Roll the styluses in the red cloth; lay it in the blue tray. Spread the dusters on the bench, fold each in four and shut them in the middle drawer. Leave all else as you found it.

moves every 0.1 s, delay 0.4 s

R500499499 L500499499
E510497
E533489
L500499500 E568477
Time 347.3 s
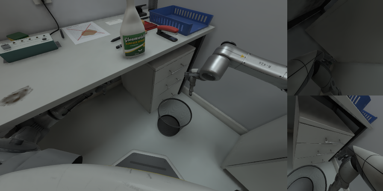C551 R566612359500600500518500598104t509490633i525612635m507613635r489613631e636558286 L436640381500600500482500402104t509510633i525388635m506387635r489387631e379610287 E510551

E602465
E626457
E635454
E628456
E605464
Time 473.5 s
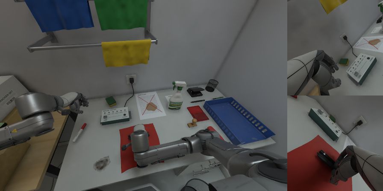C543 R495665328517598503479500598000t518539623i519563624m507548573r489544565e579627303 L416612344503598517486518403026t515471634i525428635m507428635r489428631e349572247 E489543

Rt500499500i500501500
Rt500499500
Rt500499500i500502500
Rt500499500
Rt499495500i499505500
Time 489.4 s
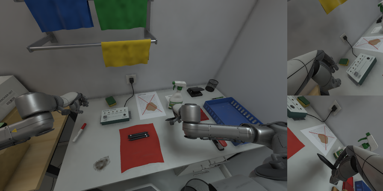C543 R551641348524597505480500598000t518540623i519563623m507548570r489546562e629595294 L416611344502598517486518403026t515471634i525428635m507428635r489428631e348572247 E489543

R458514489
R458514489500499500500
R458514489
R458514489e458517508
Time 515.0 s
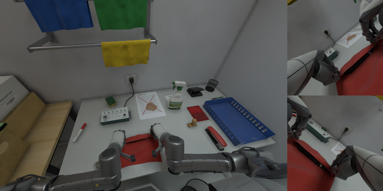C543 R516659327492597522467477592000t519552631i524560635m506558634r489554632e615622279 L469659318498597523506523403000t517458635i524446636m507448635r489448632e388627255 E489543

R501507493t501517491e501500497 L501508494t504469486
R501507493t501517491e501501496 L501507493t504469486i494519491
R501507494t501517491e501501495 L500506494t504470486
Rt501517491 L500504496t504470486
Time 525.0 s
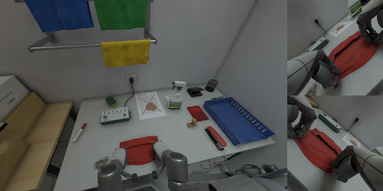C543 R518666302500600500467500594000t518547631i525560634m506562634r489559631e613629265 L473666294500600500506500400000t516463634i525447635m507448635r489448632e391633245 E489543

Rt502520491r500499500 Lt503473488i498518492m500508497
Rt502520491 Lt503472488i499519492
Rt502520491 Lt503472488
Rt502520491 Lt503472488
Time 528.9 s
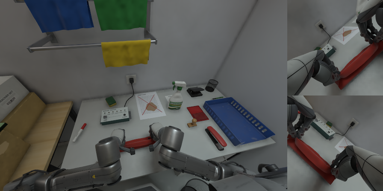C543 R515651321501600498466502594000t518547632i526560635m506559635r489554631e598637269 L470651313499600499506499400000t517458634i524447635m507448636r489448632e392628259 E489543

R498505510499500500500t502522489 L498505511499500500500t503471486
R499507509499500499500t502522489 L499507509498500500500t503471487
R499508508499500499500t502522489 L499507509t503471487
R499507509499500500500t502522489 L499507508499500500500t503471487
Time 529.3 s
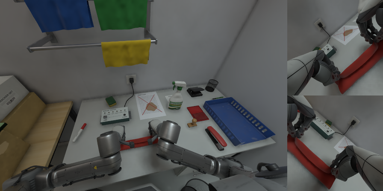C543 R514652327501600496466504594000t518547632i526559635m506559635r489554631e597636273 L469652318500600497506497400000t517458634i524447635m507448636r489448632e392626262 E489543

R499507509498500500500t502522489e500497508 L499507508499500500500t503471486
R499508507t502522489e500497507 L499508507499500499500t503471486
R500509504t502522489 L499510505t503471486
R500511502500500500500t502522489 L500511502499500500500t503471487
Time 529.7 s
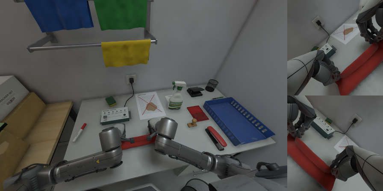C543 R514656331503600494466506594000t518547632i526559635m506559635r489554631e596636275 L468655323500600494506494400000t517458634i524447635m507448636r489448632e392625264 E489543

R500511501t502522489 L500511501t503471487
R500511501499500500500t502522489 L500510501t503471487
R500510502t502522490 L500511502t503471486
R500507501t502522490 L500508501499500500500t503471486
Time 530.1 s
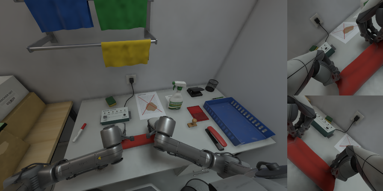C543 R514659333503600492466508594000t518547632i526559635m506558635r489554631e596635277 L468659325500600493506493400000t517458634i524447635m507448636r489448632e392625264 E489543

R500504500t502522490 Lt503471486
Rt502522489 Lt503471487
Rt502522489i496483493 Lt503471487
Rt502522489 Lt503471487
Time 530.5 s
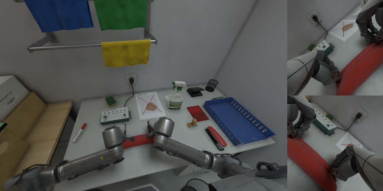C543 R514664335503600491466509594000t518548632i526560635m506558635r489554631e596635276 L468664326500600492506492401000t517458634i524447635m507448636r489448632e392626263 E489543

Rt502522489 Lt503471486
Rt502522489 Lt503471486
Rt502522489 Lt503471486
Rt502522489 Lt503471487
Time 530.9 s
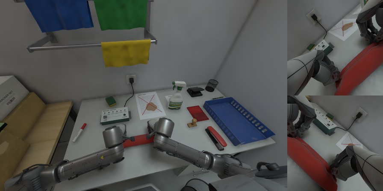C543 R513665335503600491466509594000t518548632i527559635m506558635r489554631e596635276 L468664326500600491506491401000t517458634i524447635m507448636r489448632e393626263 E489543

Rt502522489 Lt503471487
Rt502522489 Lt503471487
Rt502522489i495484493 Lt503471487
R499500501t501514494i496489496m501495498r500503500 L500501501501500500500t502479491i498511495m499504496r500496500
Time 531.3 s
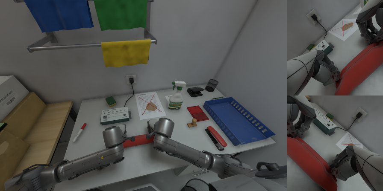C543 R513665335503600491466509594000t518548632i527559635m506558635r489554631e596635276 L468664326500600491506491401000t517458634i524447635m507448636r489448632e393626263 E489543

R499501502502500500500t499499499i497500498m501503499r500508500 L499502502502500500500t500495497i501496500m500494499r500494499e498498501
R499502503t498488502i499507500m501508501 L499503503503500500500t499507500i501488500m500487500r500488500
R500503504503500501500t499492503i499501500m500502501 L499502503503500500500t500500501i500497499m500497500r500496500
R499501507t498490503i500503501m500503501r500505500 L498501506503500500500t499504502i499497499m500497500r500496500
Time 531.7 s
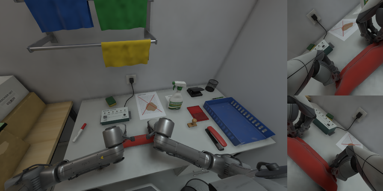C543 R513665335503600491466509594000t518548632i527559635m506558635r489554631e596635276 L468664326500600491506491401000t517458634i524447635m507448636r489448632e393626263 E489543

R499500508502500501500t499492501i500504500m500504500r500507500 L497500508t499505501i500496500m500497500r500496500
R499500510502500501500t499491500i500507500m500506500r500507500 L496500510503500500500t498510500i500492500m500492500r500491500
R499500511503500501500t499493499i500505500 L497500511503500500500t498510499m500493500
R499500511503500501500i500502500 L497500511503500500500t499507499
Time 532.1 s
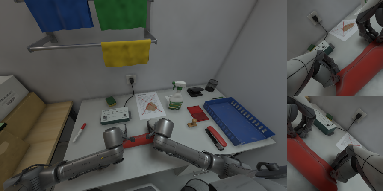C543 R513666337502600494466506594007t517539634i525562635m507563636r489561631e596636275 L468665328500600495506495400004t517459634i525439635m507439635r489439631e392626263 E489543

R499498510503500501500r500501500 L496498509m500499500r500499500
R502490507t500497500i500503500m500504500r500504500 L495489504502500500500t499504499i500497500m500497500r500497500
R506480503t499496500i500505500m500505500r500505500 L493480499t499505500i500495500m500495500r500495500e492492505
R508474501t500499500 L492474497t500502500e490490506
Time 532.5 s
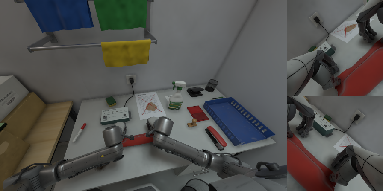C543 R512665341501600497466503594023t515529634i525569636m507568636r489569631e596635277 L466665333500600498506498400021t515469634i525432635m507432635r489431631e392625264 E489543

R509473501 L492473496t500499500e491490506
R508473501 L492473496t500498500e493491505
R508475501t500501500 L492475497e493491505
R505484500 L495484498
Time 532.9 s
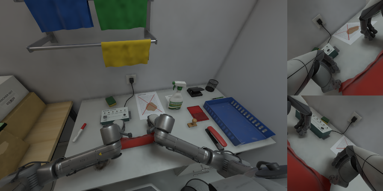C543 R514660344500600499466501594030t514526634i525572635m507573636r489573631e596634278 L464660334500600500506500400030t515474634i525428635m507428635r489427631e390623264 E489543

hold
hold
hold
hold
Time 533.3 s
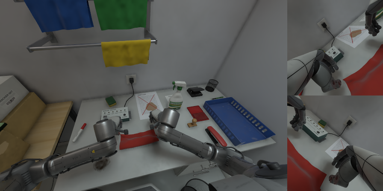C543 R517650345500600499466501594030t515527634i525574635m507574636r489574631e599632282 L461650333500600500506500400030t515473634i525427635m507427635r489426631e386620266 E489543

R494499492500501500500t499497500i500503500m500504500r500504500 L487490498502501500500t500501500i500497500m500498500r500498500
R488499485500503500500t499493500i500507500m500507500r500507500 L474481498504502500500
R484499481500503500500t498490500i500510500m500510500r500510500 L465477497505503500500i500498500m500498500
R484499481500503500500t498489500i500511500m500511500r500511500e484508498 L466478497505504500500e467477482
R485499481500503500500t498489500i500511500m500511500r500511500e484507498 L466478498505504500500e467474481
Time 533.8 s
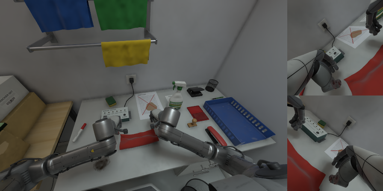C543 R517650344500600499467501594030t515527634i525574635m507574636r489574631e599631283 L460650333500600500506500400030t515473634i525427635m507427635r489426631e386619267 E489543

R484500482500503500500t499491500i500509500m500509500r500509500e482508498 L467478498505503500500e468474479
R481503481500503499500e478510496 L467478498505503500500
R476506480500504499500e474511495 L467477498505503500500
R474507480500503500500 L466477497505503500500
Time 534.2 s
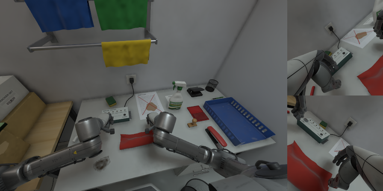C543 R511650337500600499471501596053t513516634i525586636m507586636r489586631e594635281 L447641333500600507501507400033t515474634i525424635m507424635r489424631e375612260 E489543

R474508480500503500500 L469479497505503500500
R475508480500503500500 L480486498
R476508481500503500500 L494494499501501500500
R485512488
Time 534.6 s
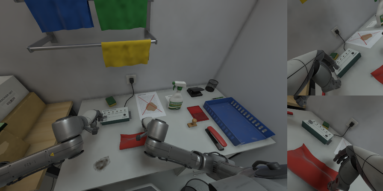C543 R503652330500600499476501597067t512509634i525593636m507593636r489593631e585639279 L433632333500599514497514401033t515474634i525424635m507424635r489424631e362601251 E489543

R495516495
R501518499e507500496
R502518499e508500497 L501499499
R501517499e507500496
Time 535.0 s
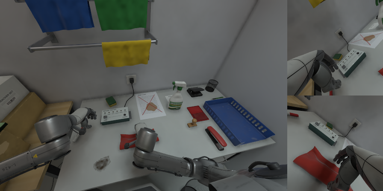C543 R493655322501600500480501598067t512509634i525593636m507593636r489593631e575643276 L427627333501598517494517402033t515474634i525424635m507424635r489424631e356593244 E489543

R501516499e505500495
R501510500
hold
hold
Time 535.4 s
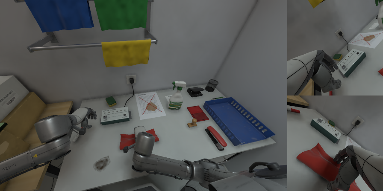C543 R492663322501600499480501598067t512509634i525593636m507593636r489593631e575643273 L426627332501598517494517402033t515474634i525424635m507424635r489424631e356593244 E489543

hold
hold
Rm499501500
L502499500
hold
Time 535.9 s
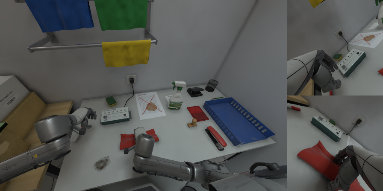C543 R492666322501600500479500598067t512509634i525593635m507592635r489593631e577643272 L426627333501598517494517402033t515474634i525424635m507424635r489424631e356593244 E489543

hold
Rm500501501
hold
hold
hold
R501501499
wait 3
R501500499t500503500i500497500m500497500r500497500
Rt501504500i500495500m500495500r500495500
Rt501504500r500495500
Rt501504500i500495500m500495500r500495500
Rt501504500i500495500m500495500r500495500
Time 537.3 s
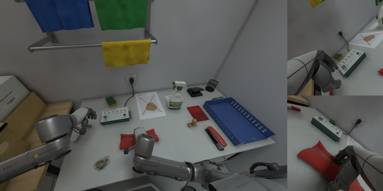C543 R492666322501600500479500598067t512509634i525593635m506593635r489593631e577643272 L427627333501598517494517402033t515474634i525424635m507424635r489424631e356594244 E489543

Rt501504500i500495500m500495500r500495500
Rt501504500i500495500m500495500r500495500
Rt501504500i500495500m500495500r500495500
Rt501504500i500495500m500495500r500495500
